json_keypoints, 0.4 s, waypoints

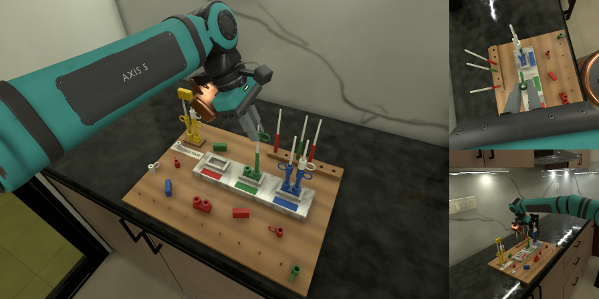R 702 -335 201, -12 -41 -90, -96 27 0, 14. Camera 286 -381 587, 66 19 -72, 22 -97 -6
{"arm": {"points": [716.1, -285.1, 309.0, 718.6, -339.3, 200.6, 685.5, -330.0, 200.6]}}

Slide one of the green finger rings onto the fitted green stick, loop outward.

{"arm": {"points": [715.3, -285.8, 251.7, 711.1, -337.8, 143.2, 691.8, -332.4, 143.2]}}
